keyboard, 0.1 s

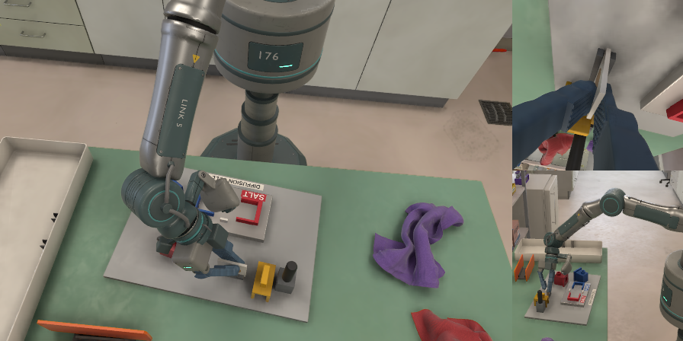R 6 704 253, 52 85 -11, 21 0 98, 4. Camera 760, 6 83 56, 100 -7 0

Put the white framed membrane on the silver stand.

> r10 x3
